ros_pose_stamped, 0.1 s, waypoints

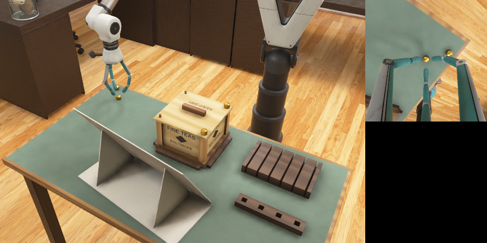R 237 -619 847, 0 1 -100, -99 12 1, 36, tips 0 -24 199, 21 12 199, -21 12 200. Base. Camera 1285 149 1691, -71 -32 -62, -41 91 0
pose: {position: {x: 0.2372, y: -0.6185, z: 0.8467}, orientation: {x: -0.662, y: 0.749, z: 0.004, w: 0.001}}
gripper: {position: 0.0358}
thumb: {thumb_x: 0.0000, thumb_y: -0.0244, thumb_z: 0.1992}
index: {index_x: 0.0211, index_y: 0.0120, index_z: 0.1992}
middle: {middle_x: -0.0209, middle_y: 0.0121, middle_z: 0.1996}
base: {forward: 0.0000, left: 0.0000, turn_left: 0.000}

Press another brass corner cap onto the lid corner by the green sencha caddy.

pose: {position: {x: 0.2373, y: -0.6190, z: 0.8423}, orientation: {x: -0.662, y: 0.750, z: 0.001, w: 0.000}}
gripper: {position: 0.0356}
index: {index_x: 0.0206, index_y: 0.0115, index_z: 0.1992}
middle: {middle_x: -0.0201, middle_y: 0.0123, middle_z: 0.1998}
base: {forward: 0.0008, left: -0.0004, turn_left: 0.000}
